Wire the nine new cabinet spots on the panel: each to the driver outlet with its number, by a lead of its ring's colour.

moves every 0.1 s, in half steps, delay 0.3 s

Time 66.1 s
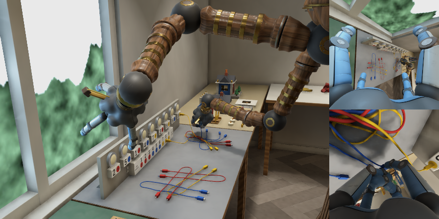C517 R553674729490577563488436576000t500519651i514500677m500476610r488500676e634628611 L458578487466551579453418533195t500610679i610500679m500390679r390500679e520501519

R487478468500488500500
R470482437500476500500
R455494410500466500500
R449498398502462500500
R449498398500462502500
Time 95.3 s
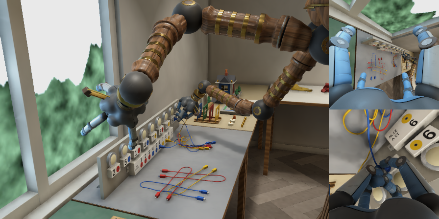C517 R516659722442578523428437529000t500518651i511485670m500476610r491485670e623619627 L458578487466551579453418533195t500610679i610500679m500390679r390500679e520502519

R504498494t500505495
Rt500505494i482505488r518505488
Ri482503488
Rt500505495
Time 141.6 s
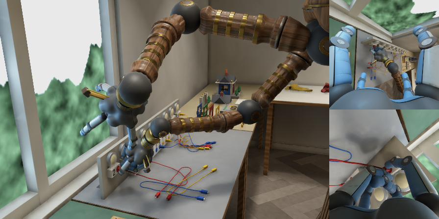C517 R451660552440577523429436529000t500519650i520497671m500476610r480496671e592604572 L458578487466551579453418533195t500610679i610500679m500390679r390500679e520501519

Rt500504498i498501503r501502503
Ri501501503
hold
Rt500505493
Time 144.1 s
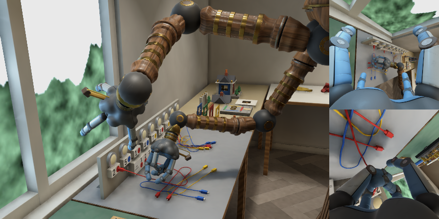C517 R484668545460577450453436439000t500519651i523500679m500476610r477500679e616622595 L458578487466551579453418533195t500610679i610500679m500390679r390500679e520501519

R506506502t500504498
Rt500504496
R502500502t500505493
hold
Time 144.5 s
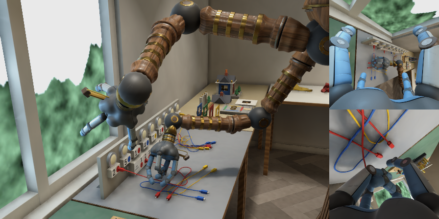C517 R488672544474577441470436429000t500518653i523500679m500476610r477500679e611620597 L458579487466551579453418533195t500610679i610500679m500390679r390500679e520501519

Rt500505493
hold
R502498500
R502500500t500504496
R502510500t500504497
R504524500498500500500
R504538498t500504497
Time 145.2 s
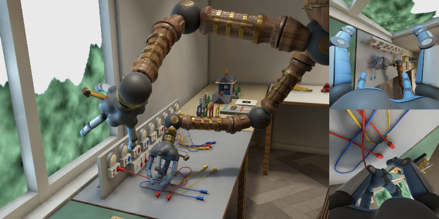C517 R488672545474577442470436429000t500519650i523500679m500476610r477500679e611620597 L458578487466551579453418533195t500610679i610500679m500390679r390500679e520501519

R504546498500502500500t500504497
R504536500500502500500t500504498
R504520500t500504496
R504506500t500505493
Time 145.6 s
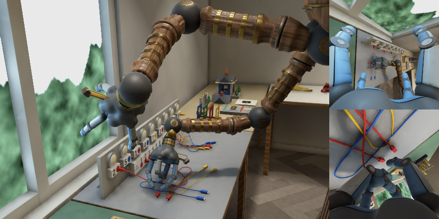C517 R488678544474577441469436430000t500518652i523500679m500476610r477500679e611619597 L458578487466551579453418533195t500610679i610500679m500390679r390500679e520501519

hold
hold
Rt500504495
Ri491500499r509500499
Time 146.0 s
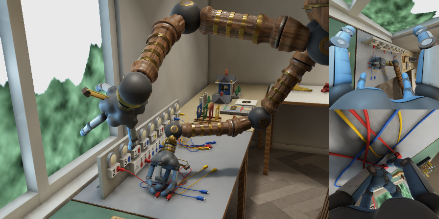C517 R489684544474576441469436430000t500518652i523500679m500476610r477500679e611620596 L458578487466551579453418533195t500610679i610500679m500390679r390500679e520501519

Ri488500497r513499496
Rt500504497i488500497r513499496
Ri485500494r515499493
Rt500504497i483500491r516500491
Rt500504497r517500490
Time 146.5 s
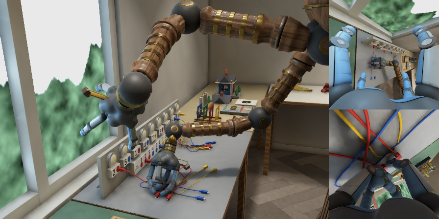C517 R489684544474577441469436430000t500518650i516500678m500476610r484500678e611620596 L458578487466551579453418533195t500610679i610500679m500390679r390500679e520501519

Rt500504498
Rt500504496
Rt500505493
hold
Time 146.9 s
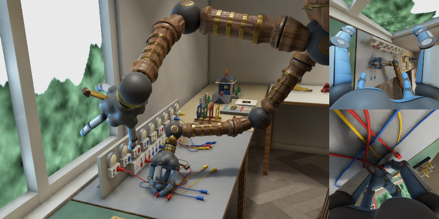C517 R489684544474577441469436430000t500518652i514500678m500476610r486500678e611620596 L458578487466551579453418533195t500610679i610500679m500390679r390500679e520501519

hold
R502490500
R502480500
R502466502
R502458502
R502464500
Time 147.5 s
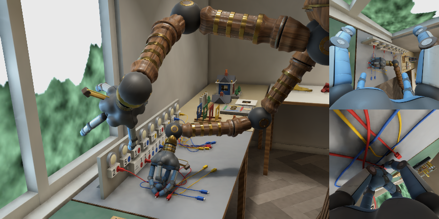C517 R489683544474577441469436430000t500519650i514500678m500476610r487500678e611620596 L458578487466551579453418533195t500610679i610500679m500390679r390500679e520501519

R502476500
R502486502
hold
hold
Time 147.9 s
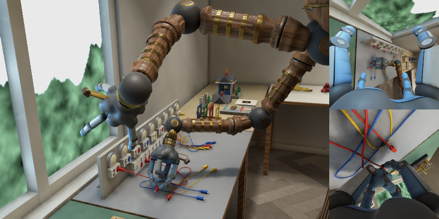C517 R489676544474577441469436430000t500518651i514500678m500476610r487500678e611620597 L458578487466551579453418533195t500610679i610500679m500390679r390500679e520501519

hold
Rt500505494i487500494r515500493
Ri481500488r518500488
Rt500505495
hold
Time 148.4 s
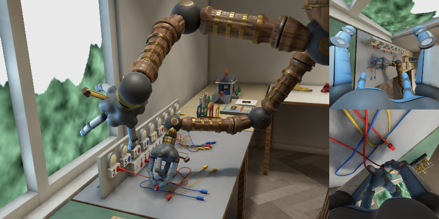C517 R489674544474577441469436430000t500518651i514500678m500476610r487500678e611620597 L458578487466551579453418533195t500610679i610500679m500390679r390500679e520501519

Rt500504496
Rt500504497
hold
hold
hold
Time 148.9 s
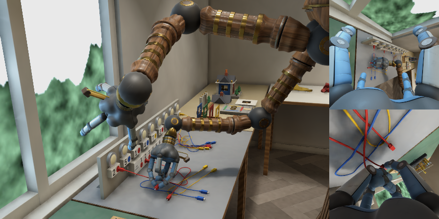C517 R489674544474577441469436430000t500518652i513500678m500476610r486500677e611620597 L458578487466551579453418533195t500610679i610500679m500390679r390500679e520501519

R504486508500508500500
R505476520500518500500
R507482540500534500500
R506494556500550500500
R508500560500558502500
R508500560500558502500
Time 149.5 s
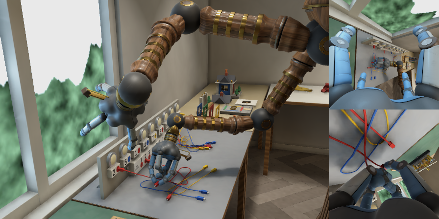C517 R489671547468577444462436434000t500518651i513500678m500476610r486500677e614621597 L458579487466551579453418533195t500610679i610500679m500390679r390500679e520501519

R506498560500558500500
R506498560500558500500
R506500560500558502500
R504500560502558502500
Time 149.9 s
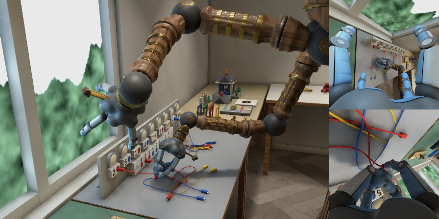C517 R489671562448577462437436456000t500518651i513500678m500476610r486500677e628628595 L458578487466551579453418533195t500610679i610500679m500390679r390500679e520501519

R502498558502558500500
R502500558502560500500
R502500560502560500500
R500502560500556500500
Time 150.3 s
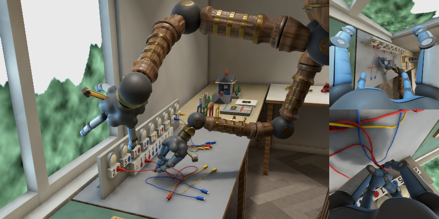C517 R489671574437576485426435483000t500518652i513500678m500476610r486500677e637631592 L458578487466551579453418533195t500610679i610500679m500390679r390500679e520501519

R484516554500546500500
R470532547502534500500
R467528533502518500500
R473518517
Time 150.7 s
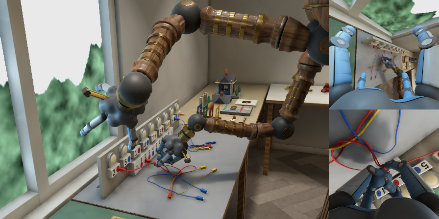C517 R488672590438577515426436520000t500518651i513500678m500476610r486500677e636631591 L458578487466551579453418533195t500610679i610500679m500390679r390500679e520501519

R486506508
R494498504
hold
R500498502
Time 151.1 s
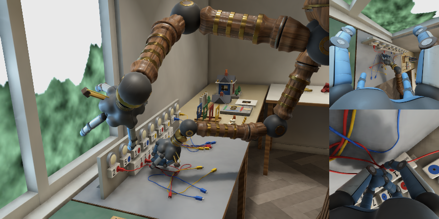C517 R481678596440577523429436528000t500518651i513500678m500476610r486500677e628628591 L458579487466551579453418533195t500610679i610500679m500390679r390500679e520501519

hold
hold
hold
R496498504502498502500
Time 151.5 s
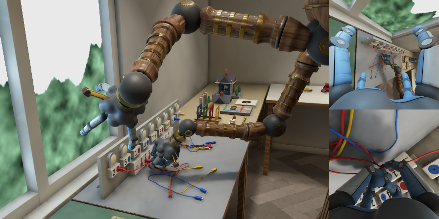C517 R480678597440577523429436528000t500518652i513500678m500476610r486500677e627628591 L458578487466551579453418533195t500610679i610500679m500390679r390500679e520501519

R488498508502494504500
R482498511
R480496511500498502500
R480496509
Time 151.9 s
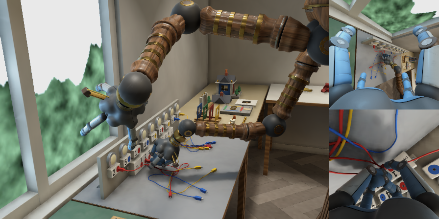C517 R479678597439576523429435527000t500518651i513500678m500476610r486500677e627627591 L458578487466551579453418533195t500610679i610500679m500390679r390500679e520501519

R484498507
R488498508
R490498508
R490496508
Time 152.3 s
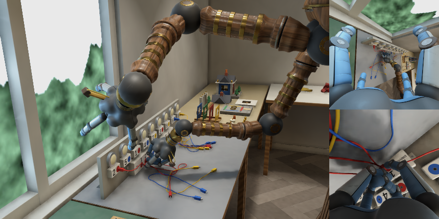C517 R474678599438575522429434525000t500518651i513500678m500476610r486500677e623626592 L458578487466551579453418533195t500610679i610500679m500390679r390500679e520501519

R490498508
R492500508
hold
hold
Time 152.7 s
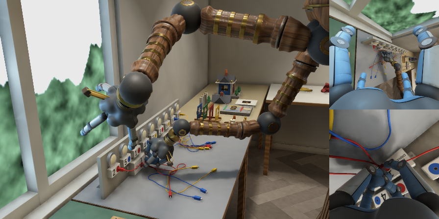C517 R472677600438575522429434525000t500518652i513497678m500476610r487497677e621625592 L458578487466551579453418533195t500610679i610500679m500390679r390500679e520501519

hold
Rt500505494i503501499r495501499
Ri509500501r491500501
Ri509500500r491500500
Ri509500500r491500500
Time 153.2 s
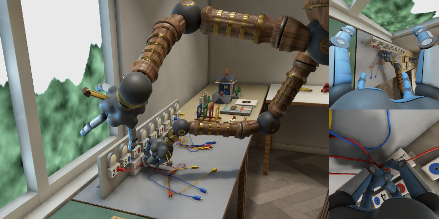C517 R472678600438575522429434525000t500518651i513497678m500476610r487496676e620625592 L458578487466551579453418533195t500610679i610500679m500390679r390500679e520501519

Rt500504496i506501500r493501501
Ri502501501r492502503
Rt500504497i499501501r492502504
Rt500504497i498500500r494500504
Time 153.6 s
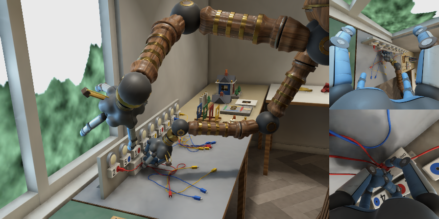C517 R471678601438575522429434525000t500519650i522497677m500476610r480497675e619624593 L458579487466551579453418533195t500610679i610500679m500390679r390500679e520501519

Rt500504498r497498504
R502500502r501496503
Rr504495500
Rt500505493r506494497
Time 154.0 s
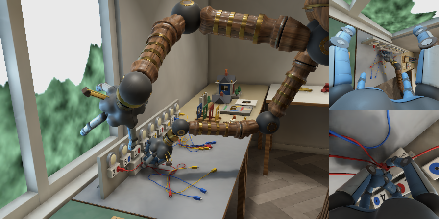C517 R471678600438575522429434525000t500518652i524498678m500476610r474499678e620624592 L458578487466551579453418533195t500610679i610500679m500390679r390500679e520501519

R504500500r505495496
R510504496498502500500r500497497
R516508493498504500500r496502498
R520510491498504498500i499501500r497505501
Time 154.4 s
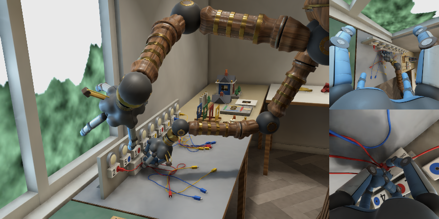C517 R471678600438575522429434525000t500518653i523498678m500476610r478496678e619624592 L458578487466551579453418533195t500610679i610500679m500390679r390500679e520501519

R520510491498504498500i499502501r498506503
Rt500504496r500504503
Rt500504497
R502498500t500504497r501501501
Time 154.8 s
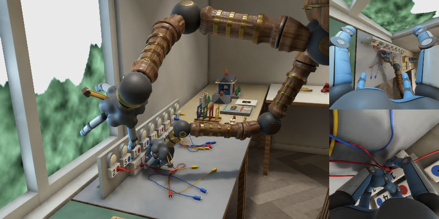C517 R473679599439576523429435527000t500519651i523498678m500476610r478494675e621625592 L458578487466551579453418533195t500610679i610500679m500390679r390500679e520501519

Rt500504498
hold
hold
Rt500505493i487501496r513500496
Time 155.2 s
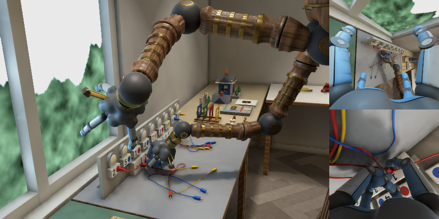C517 R475681598440576523429435528000t500518653i522499679m500476610r478500679e622626592 L458578487466551579453418533195t500610679i610500679m500390679r390500679e520501519

Rt500505492i482501490r519500490
Rt500505493i482500489r519500489
Ri482500488r518500488
Ri482500488
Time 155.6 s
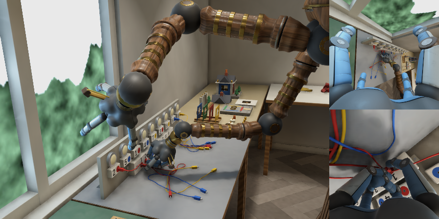C517 R475681598440576523429435528000t500518652i516500677m500476610r484500677e622626591 L458578487466551579453418533195t500610679i610500679m500390679r390500679e520501519

Rt500504496
hold
Rt500504497
Rt500504497r518501488
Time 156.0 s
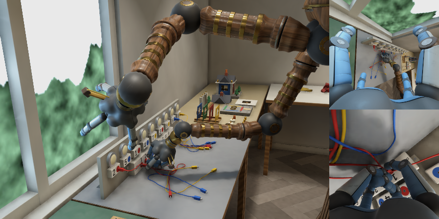C517 R475681598440576523429435528000t500519650i512500674m500476610r488500675e622626591 L458578487466551579453418533195t500610679i610500679m500390679r390500679e520501519

Rt500504498r518502488
hold
R500498502500500500500
Rt500505493i485500489r517501488
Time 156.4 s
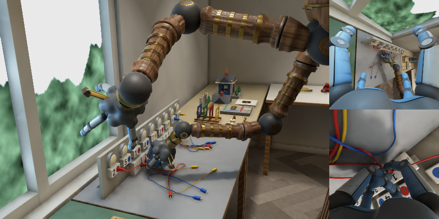C517 R475681598440576523429435528000t500518653i511500673m500476610r489499674e622626591 L458578487466551579453418533195t500610679i610500679m500390679r390500679e520501519

R498496504i484500489r516501489
R492492508500500500500t500505493
R484490511i484501489r517503488
R478490513r517505488
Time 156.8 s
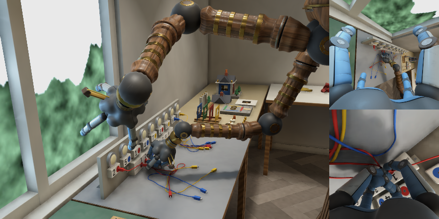C517 R475681598440577523429436529000t500518653i510500673m500477610r490499674e622626591 L458578487466551579453418533195t500610679i610500679m500390679r390500679e520501519

R473490515502500500500t500504496r516508489
R469490519i484506489r517509488
R467490517t500504497
R467490517
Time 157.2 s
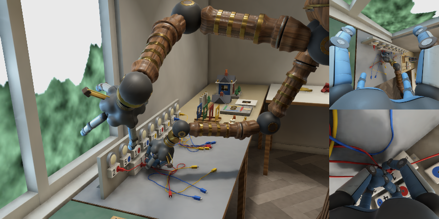C517 R474680599441577523428436528000t500519650i510494672m500476610r490493673e620624592 L458578487466551579453418533195t500610679i610500679m500390679r390500679e520501519

R469490517
R473490517
R475488517t500504497
R475486519t500505494
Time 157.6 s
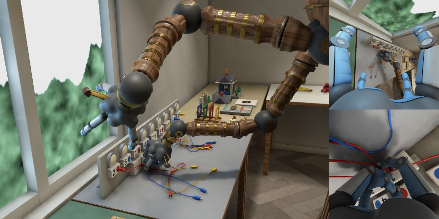C517 R471681600442578524427437528000t500518652i510486670m500476610r490486671e616623592 L458578487466551579453418533195t500610679i610500679m500390679r390500679e520501519

R475484519t500505493
R475482517
R482484513
R492486508
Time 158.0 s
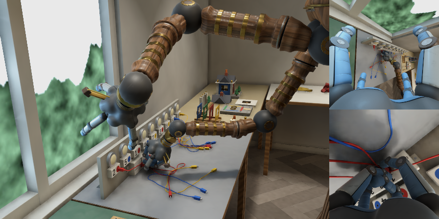C517 R471681600442578523427438528000t500518652i510485670m500476610r491484671e616622592 L458578487466551579453418533195t500610679i610500679m500390679r390500679e520501519

R502488504
R510490502
R510492500t500504497
R504490502t500504498r518510488
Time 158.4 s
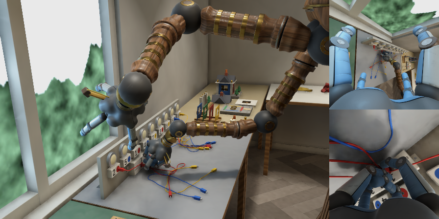C517 R471681600442578524427437528000t500519650i510488671m500476610r491487671e616623592 L458578487466551579453418533195t500610679i610500679m500390679r390500679e520501519

Ri483505489
Rt500504498i482503488r519506487
Rt500504496i481503487r519506486
Rt500505494i499501499r502503498
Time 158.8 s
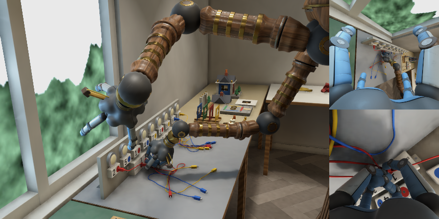C517 R473681600441577524428436528000t500518652i510495671m500476610r491495672e620624592 L458578487466551579453418533195t500610679i610500679m500390679r390500679e520501519

Rt500505493i509500501r491500501
hold
Ri509503500r491501500
Ri509505500r491501500
Rt500504496i509505500r493500500
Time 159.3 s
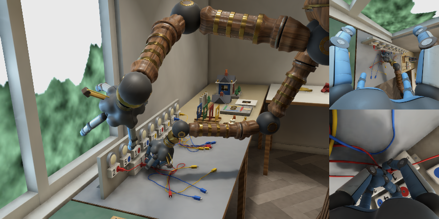C517 R473681600441577524428436528000t500518652i511494672m500476610r490494672e620624592 L458578487466551579453418533195t500610679i610500679m500390679r390500679e520501519

Ri508502504r496502503
Rt500504497i503500504r498503504
Rt500504497i500498503r501505503
Rt500504498i498499501r501505503
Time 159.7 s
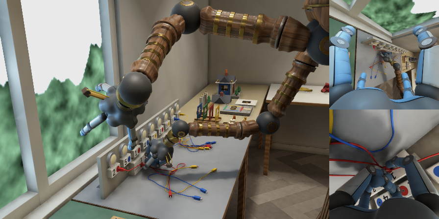C517 R473680600441577524429436528000t500519651i523498671m500476610r478495672e619624592 L458578487466551579453418533195t500610679i610500679m500390679r390500679e520501519

Ri498499500r500504502
Rr498501502
Rt500505493r496499500
Rt500505492r495497498
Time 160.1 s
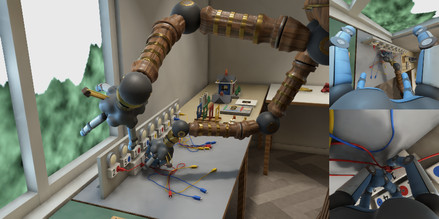C517 R473680600441577524429436528000t500518653i526497676m500476610r478498676e620624592 L458578487466551579453418533195t500610679i610500679m500390679r390500679e520501519

R498496502498500500500t500505493r492495499
R496492502r493495499
R496492504
R496492504t500504496r497500502
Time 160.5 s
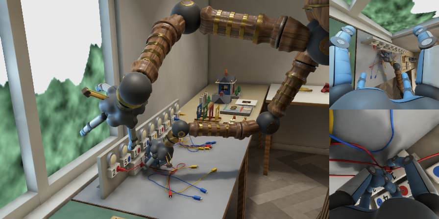C517 R473680600441577524429436528000t500518651i525497675m500476610r477498675e619624592 L458578487466551579453418533195t500610679i610500679m500390679r390500679e520501519

R498492504500500502500r501505503
Rt500504497r508511501
R500498502t500504497r509514500
Rt500504498r508514500
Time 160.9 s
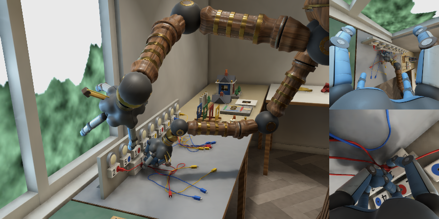C517 R472678600441577524429436529000t500519651i525497675m500476610r473491674e618624592 L458578487466551579453418533195t500610679i610500679m500390679r390500679e520501519

Ri499501502r501502502
Ri498502503r497496503
Rt500505493r495494503
R502498498t500505492i498502501
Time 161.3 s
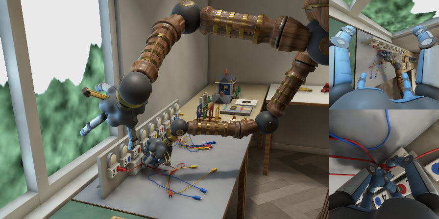C517 R471678600440577524429436529000t500518653i525497675m500476610r483506675e618624592 L458579487466551579453418533195t500610679i610500679m500390679r390500679e520501519

R502498498t500505493
hold
hold
Rt500504496i491500499r509500499
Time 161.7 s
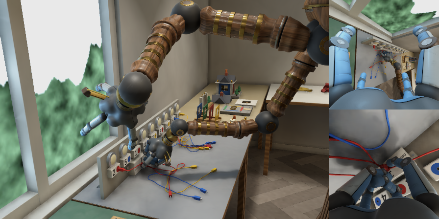C517 R471678600440576524429436529000t500519650i523499678m500476610r478500678e618624592 L458578487466551579453418533195t500610679i610500679m500390679r390500679e520501519

Rt500504497i485500495r515500494
Ri484500493r516500493
Rt500504497i484500491r518500489
Rt500504497i482500488r518499488
Rt500504498
Rt500504496r517499489
